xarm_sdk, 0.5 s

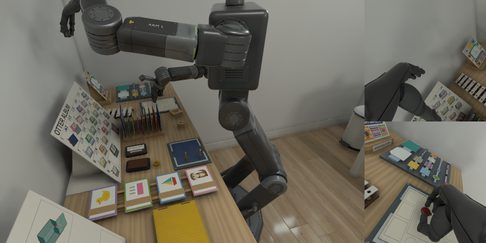R 402 -268 837, 19 8 -98, 38 -92 0, 8, tips 18 31 106, 18 63 108, 6 45 66, -10 42 59, -22 41 53. L 562 -6 1268, 1 -5 -100, -100 6 -1, 96, tips 15 12 123, 21 -106 124, 4 -106 125, -13 -107 122, -28 -104 102. Base. Camera 41 830 1419, 15 -83 -54, -99 -15 -5
right.set_servo_cartesian([401.8, -267.7, 836.5, 179.9, -12.1, 22.4])
right.set_gripper_position(67)
right.move_thumb(17.9, 31.4, 106.5)
right.move_index(18.2, 63.3, 107.7)
right.move_middle(6.3, 44.6, 66.0)
right.move_ring(-9.7, 41.8, 58.6)
right.move_little(-21.8, 41.2, 53.3)
left.set_servo_cartesian([562.2, -6.3, 1267.8, -179.3, -3.0, -93.4])
left.set_gripper_position(850)
left.move_thumb(15.1, 12.0, 123.1)
left.move_index(21.1, -105.7, 124.2)
left.move_middle(4.0, -106.3, 125.3)
left.move_ring(-12.5, -106.9, 121.6)
left.move_little(-28.1, -104.4, 102.2)
base.move(0.0, 0.0, 0.0)

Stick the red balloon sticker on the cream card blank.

right.set_servo_cartesian([378.9, -210.7, 823.5, 180.0, -12.0, 22.4])
right.set_gripper_position(29)
right.move_thumb(18.2, 34.4, 105.3)
right.move_index(18.7, 60.5, 106.6)
right.move_middle(6.3, 44.4, 68.2)
right.move_ring(-9.7, 41.8, 59.6)
right.move_little(-20.8, 40.2, 54.3)
left.set_servo_cartesian([562.1, -5.8, 1267.8, -179.3, -3.0, -93.3])
base.move(-0.1, -0.1, 0.0)
